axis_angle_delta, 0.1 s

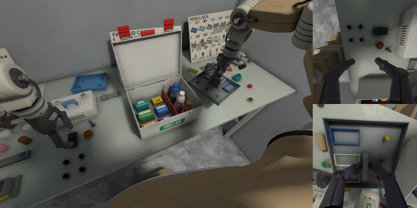R 428 -513 124, 0 1 -100, -27 96 1, 5, tips 0 -11 145, 0 11 146. L 357 177 173, 0 0 -100, 100 0 0, 49, tips 0 33 146, 0 -32 146. Base. Camera 88 -31 565, 56 -23 -80, -38 -92 0

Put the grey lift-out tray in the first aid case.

right position: 0.1 0.1 2.7; rotation: -0.03 0.04 1.00 9.5; gripper: 0.0; thumb: 0.0 2.2 -1.3; index: 0.0 -3.4 -2.2
left position: 0.0 0.0 0.0; gripper: 4.9; thumb: 0.0 0.0 0.0; index: 0.0 0.0 0.0
base: 0.0 0.0 0.0
